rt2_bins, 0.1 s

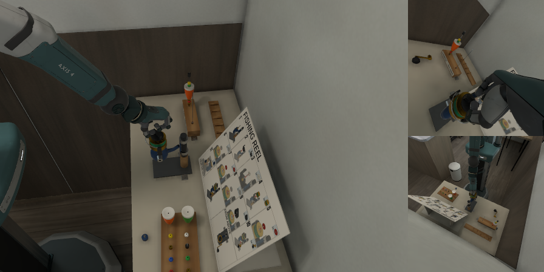R 516 208 203, 2 -5 -100, 89 46 -1, 5, tips 18 32 105, 18 61 105, 7 43 72. Base. Camera 556 -442 973, 11 63 -77, 99 -12 4

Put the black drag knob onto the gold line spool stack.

0 122 126 133 129 129 126 224 128 128 128 128 128 128 128 128 128 128 128 128
